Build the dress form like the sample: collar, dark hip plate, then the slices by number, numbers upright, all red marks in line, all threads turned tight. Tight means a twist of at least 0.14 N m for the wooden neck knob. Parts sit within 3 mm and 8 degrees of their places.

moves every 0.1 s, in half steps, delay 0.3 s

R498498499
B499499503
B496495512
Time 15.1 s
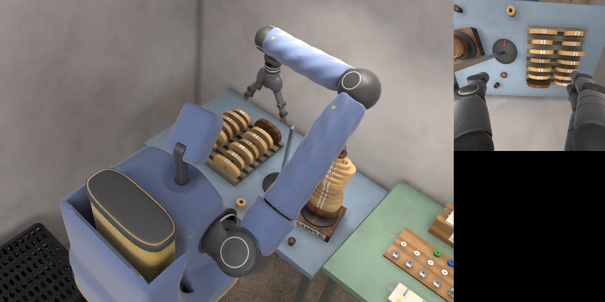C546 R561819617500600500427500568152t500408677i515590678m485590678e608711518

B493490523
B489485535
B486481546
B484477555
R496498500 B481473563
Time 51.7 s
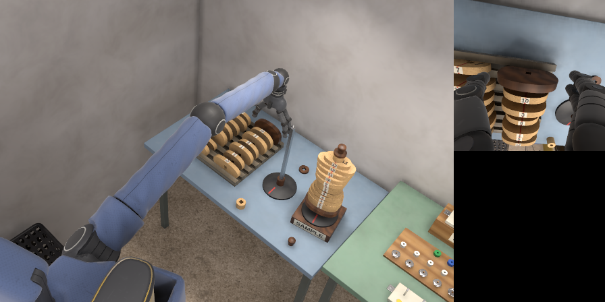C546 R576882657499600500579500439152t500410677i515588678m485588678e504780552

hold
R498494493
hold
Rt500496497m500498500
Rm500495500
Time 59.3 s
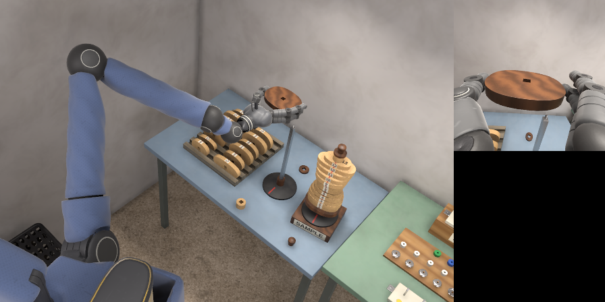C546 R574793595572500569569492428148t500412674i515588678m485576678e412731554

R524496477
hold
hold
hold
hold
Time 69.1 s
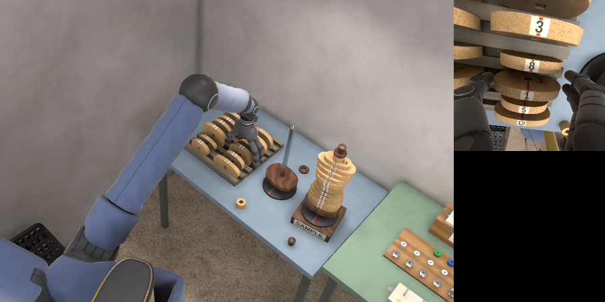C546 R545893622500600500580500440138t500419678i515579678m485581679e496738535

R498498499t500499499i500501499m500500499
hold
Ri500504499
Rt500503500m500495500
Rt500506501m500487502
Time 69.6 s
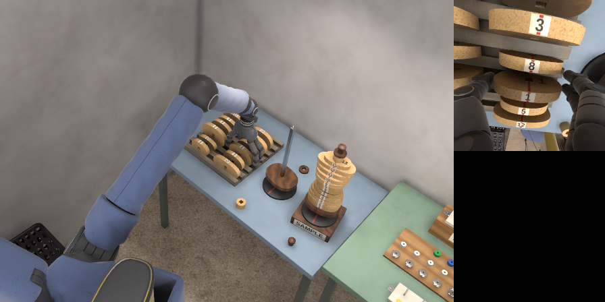C546 R545893622500600500580500440135t500420677i515578679m485579679e496739536

Rt500506501m500487502
Rt500505500m500489501
Rm500488501
Rm500487501
hold
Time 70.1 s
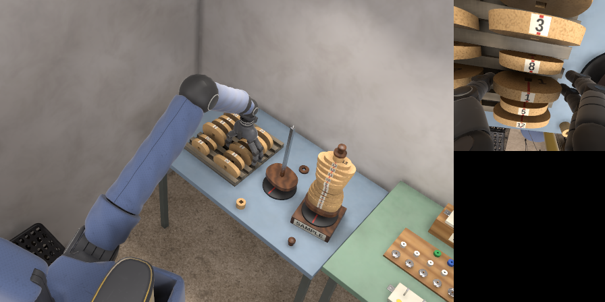C546 R545893622500600500580500440130t500423677i515581678m485570679e496739536

Rm500489501
Rt500506501m500490501
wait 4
R497494497
hold
hold
hold
R498476499e506506500
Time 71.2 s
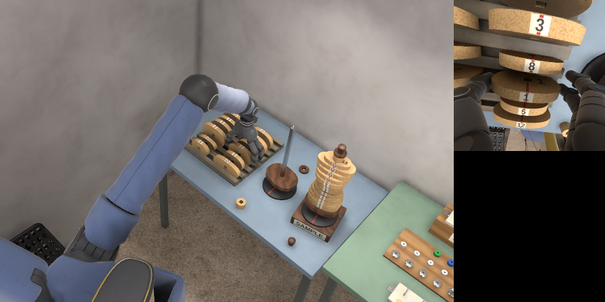C546 R545893622500600500580500440130t500421676i515581678m485568679e496739536

R498452499e501492492
R499428497e492478488
R499412497500502500500e481470488
R501400496498504493500e465462491
R504400495497506486500e449460499
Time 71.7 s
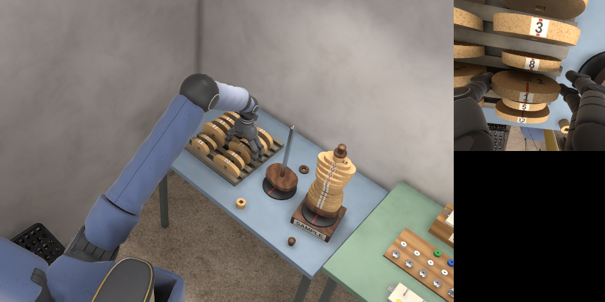C546 R545888622500600500580500440130t500421676i515581678m485568679e496736534

R504416495496508477500
R507434494497510469500
R508452495497512464500
R510456495497512464500
R513458494497510463500
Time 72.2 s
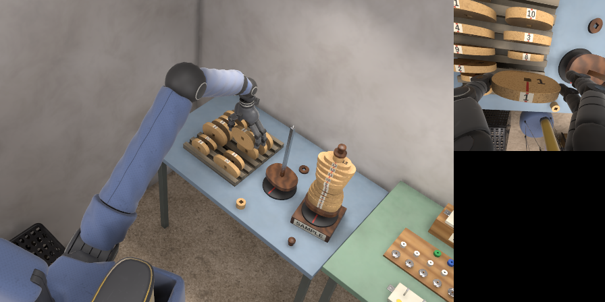C546 R546865621510599499577491437130t500421676i515581678m485568679e484723530

R515456495499510463500
R516456498500510461500
R520456499500508461500
R523456502502506462500
R527456502504504463500
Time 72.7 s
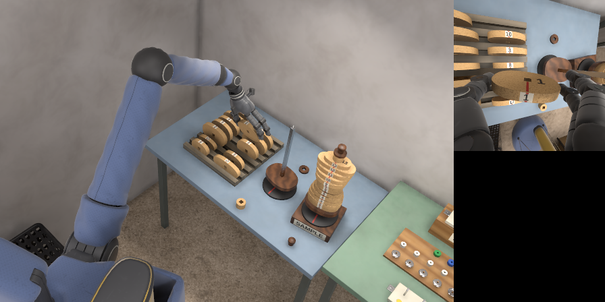C546 R551853620541591494563467430130t500421676i515581678m485568679e460718537

R527454502504500461500
R531454503506500462500
R534452507508498462500
R538454508510494463500
R540454507510490463500
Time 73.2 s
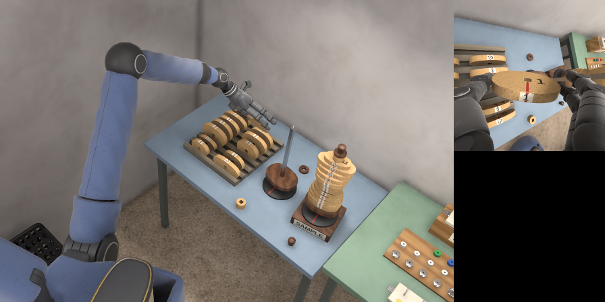C546 R558842621569572494545450427130t500421676i515581678m485568679e440721545

R543454504512488464500
R543452504515486467500e493524519
R544452502518482470500e501518513
R546454498519478473500
R545456494518476475500
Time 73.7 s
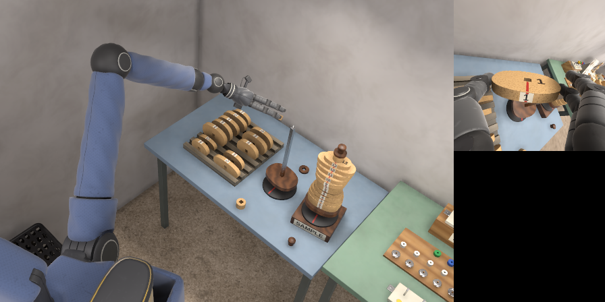C546 R569829623589545504532443424130t500421676i515581678m485568679e429727551

R544458487521474480500
R542460480522472483500
R538460470522472487500
R532462461524472492500
R527462448525472497500
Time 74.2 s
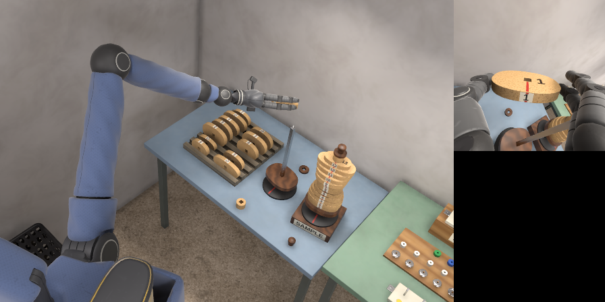C546 R581817624594521527534449421130t500421676i515581678m485568679e430727551

R519464434526472499500
R510466418526474504500
R502468406527476508500e497500501
R492468398526480510500e462532532
R485474400523486513500e467532530
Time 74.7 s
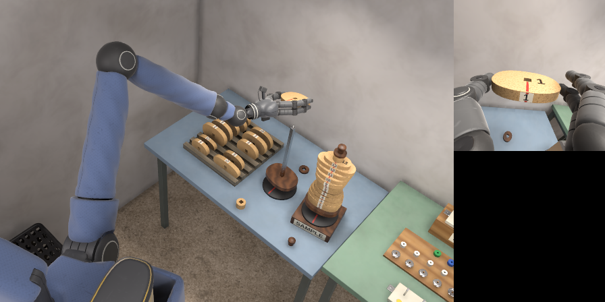C546 R588807613584507553552464422130t500421676i515581678m485568679e436721545

R485480417519490512500e479530526
R492484439512494509500e482540534
R498494467505496504500e488536530
Re499518514
R501498496
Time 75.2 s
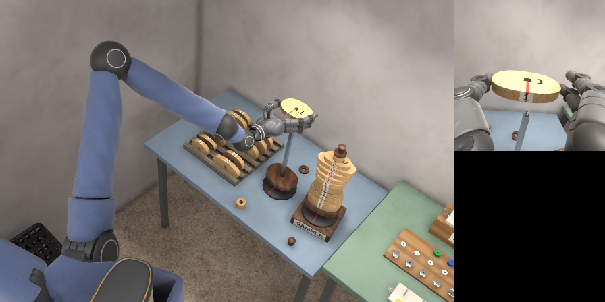C546 R585800589575500566566487426130t500421676i515581678m485568679e430723548

hold
R499500497
R500518500500502500500
R502536501
R502548501501502498500
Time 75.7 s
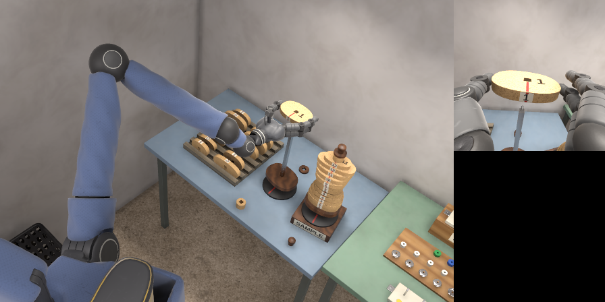C546 R585799585574500568567490427130t500421676i515581678m485568679e428728551

R502554501
R501548498
R499536497
R499526497
R499518497
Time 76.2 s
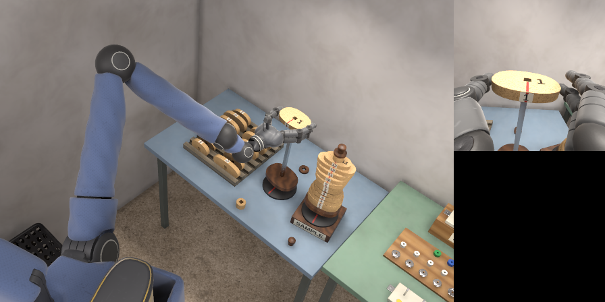C546 R585809586574500567567490426130t500421676i515581678m485568679e434729552

hold
hold
hold
hold
hold
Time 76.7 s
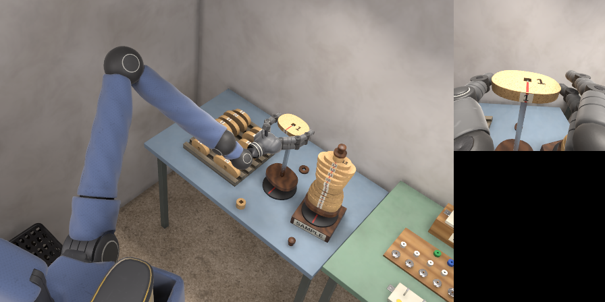C546 R585816586574500567566490426130t500421676i515581678m485568679e439730552

R501496496
hold
hold
hold
R499520497
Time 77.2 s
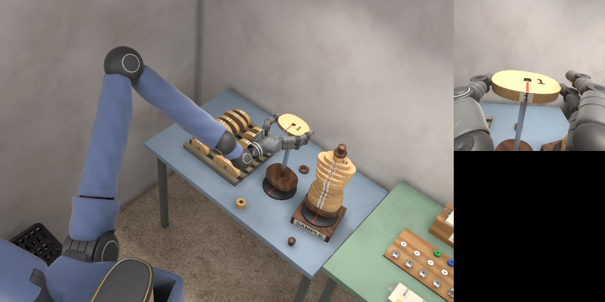C546 R585816586574500567566490426130t500421676i515581678m485568679e439730552

R499546497e553502495
R501572498e583508491
R501588498502502501500e585532507
R501596498e569570533
R498596499e557594548
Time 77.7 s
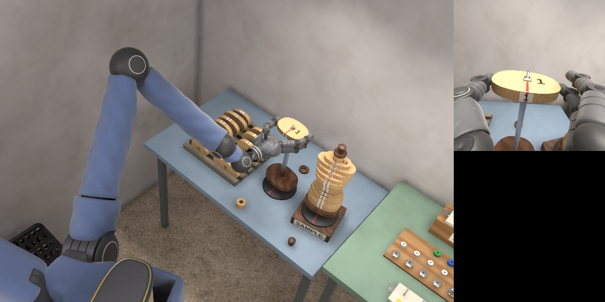C546 R585823586574500567566490426131t500421676i515581678m485568679e443730552

R498594499e551608550
R498594499e544624553
R499594497e546628548
R499594497
R498594499
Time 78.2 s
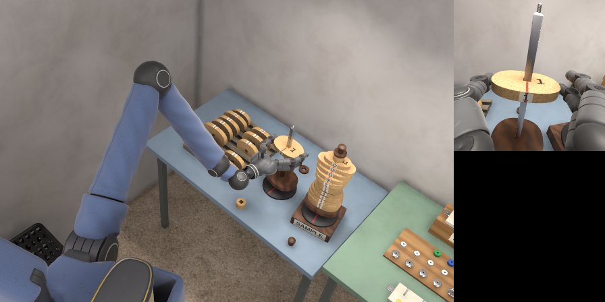C546 R585849586575500566566490426131t500421676i515581678m485568679e458747560

R498594499
R498586499e507634533
R498578499e493626529
R498556499
R499536497
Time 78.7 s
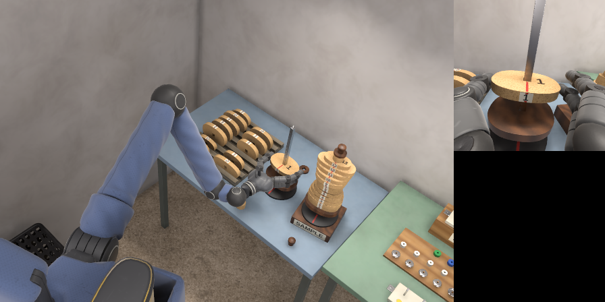C546 R585874586575500566566490426131t500421676i515581678m485568679e470777568

R499514497
hold
hold
hold
R480486486t500503501m500495501
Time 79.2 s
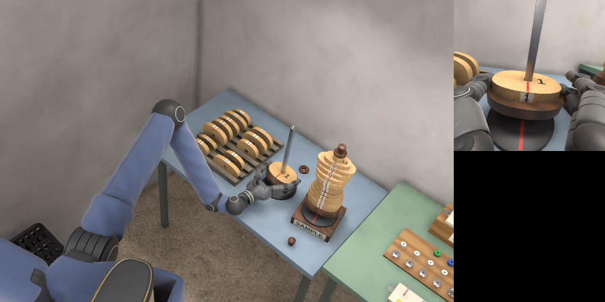C546 R585886586575500566566490425130t500422676i515581678m485569679e469797573

R463476475497504501500t500500501m500500501e487468501
R450468480492510503500t500498500i500502500m500501500e474418496
R443466493487516506500t500495499i500503500m500501500e462378487
R438466506484520509500t500495499i500504500m500503500e448360480
R437468518480522512500t500492500i500506500m500512500e428358476
R436468531479520515500t500494500i500502500m500512499e418360468
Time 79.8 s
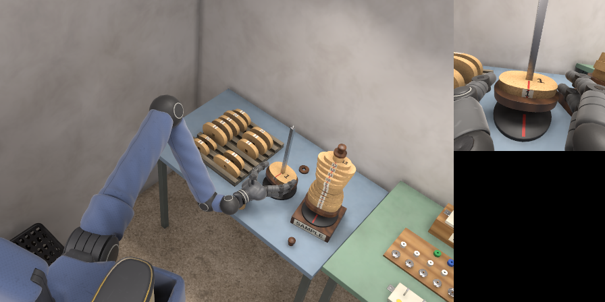C546 R579883583577502564564489424131t500422677i515581678m485571679e466789572

R434464547476518518500t500497501i500498500e408362460
R434460564473516524500e415364448
R437460579474512528500
R445462590472506532500t500501500
R453464598474500535500
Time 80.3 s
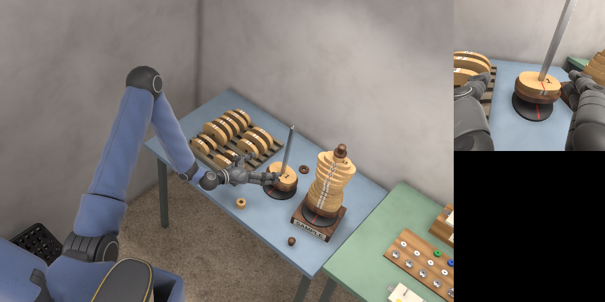C546 R564876589586520547550481416149t500413676i515586678m485583679e448754566

R460468598477496536500
R466474592479492537500
R470480587480490535500
R471484581482490536500
R469490574482490536500
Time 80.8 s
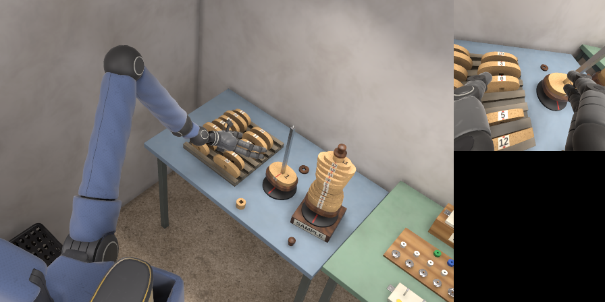C546 R549868613578551535553476419147t500414677i515584678m485584678e440726549

R468494565482490536500
R467498558482490534500
R463502550482490534500
R461506545482490536500
R458510537482492536500
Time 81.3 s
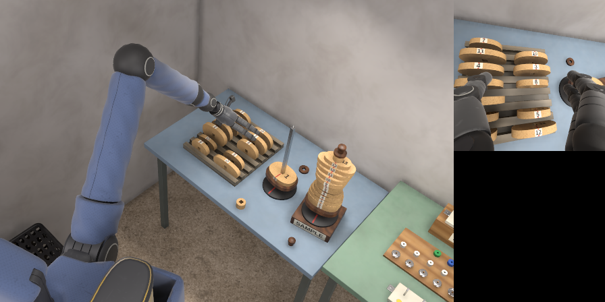C546 R540866635555579529566481428147t500414677i515584678m485584678e450720542

R454514529481494533500
R451518522481494533500
R447522516478494534500
R449520510479496531500
R453518505481496527500
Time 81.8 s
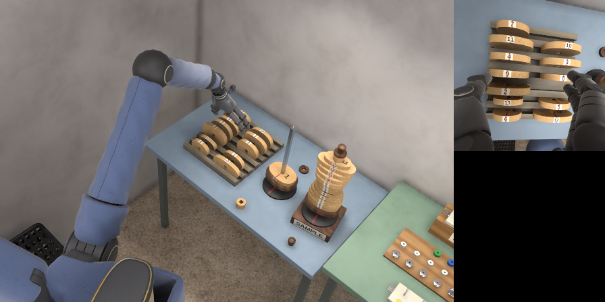C546 R528869647526595517576491436147t500414677i515584678m485584678e463725543

R470510501489498517500
R487504499
R497496497499500502500
R499496497
hold
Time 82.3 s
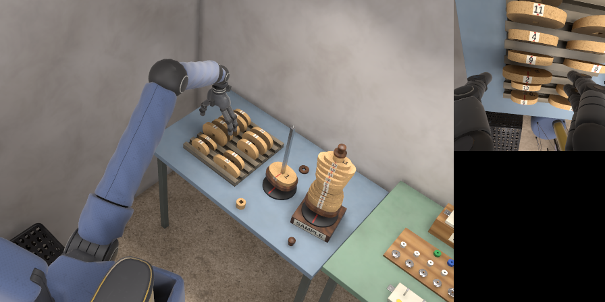C546 R515875649501600500580499439147t500414677i515584678m485584678e473735547

hold
hold
hold
R501498498
hold
